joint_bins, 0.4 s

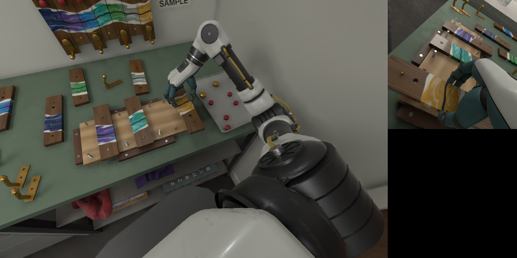R joints 27 46 110 93 -106 -36, 416 -288 73, -17 7 -98, 27 96 2, 49, tips 15 14 125, 24 78 126, 6 78 125, -10 42 56, -22 41 51. Torso joints 292. Base. Head -39 54. Camera 85 -50 528, 40 -36 -84, -62 -78 5

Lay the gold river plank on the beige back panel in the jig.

125 126 128 125 129 126 92 128 128 128 128 128 128 128 128 128 128 128 128 128 128 128 128 128 128 128 128 128
